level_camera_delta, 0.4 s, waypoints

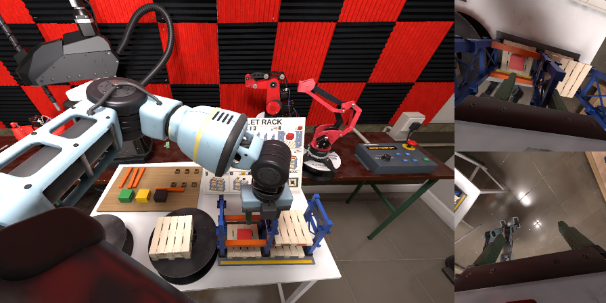R 471 290 -58, 0 100 0, 89 0 -45, 110. L 90 449 254, 2 100 1, 100 -2 4, 57. Base. Head 27 40. Camera 601, 0 64 77, 100 0 0

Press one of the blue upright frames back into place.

R497498501500500500500 L490510500498499504499 B500500501
